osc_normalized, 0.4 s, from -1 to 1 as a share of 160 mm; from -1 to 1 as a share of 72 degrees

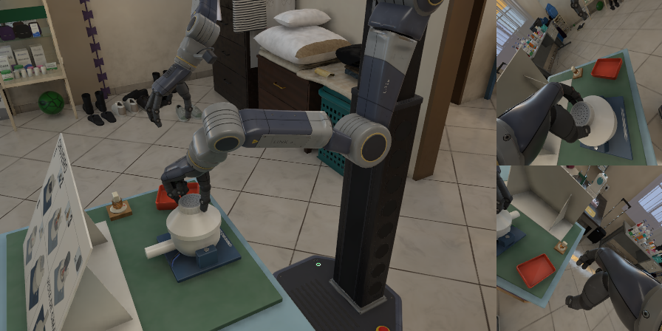R 432 -212 217, 0 0 -100, 100 0 0, 68, tips 15 6 124, 24 88 126, 6 88 125, -10 40 66, -21 39 59. L 500 80 151, -1 1 -100, -46 89 1, 48, tips 14 -16 124, 24 -78 125, 6 -79 125, -10 -41 58, -21 -40 53. Base. Camera 716 772 666, -39 -76 -52, -88 47 -3

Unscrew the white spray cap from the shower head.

[0.000, -0.002, 0.000, 0.000, 0.000, 0.000, -0.41, 0.000, 0.000, 0.000, 0.000, 0.000, 0.000, 0.000, 0.000, 0.000, 0.000, 0.000, 0.000, 0.000, 0.000, 0.000, 0.002, 0.002, 0.006, 0.002, -0.002, 0.616, 0.30, 0.004, 0.004, 0.000, 0.001, 0.006, -0.002, -0.002, 0.005, -0.003, -0.003, -0.005, -0.006, -0.002, -0.006, -0.005, 0.000, 0.000, 0.000]
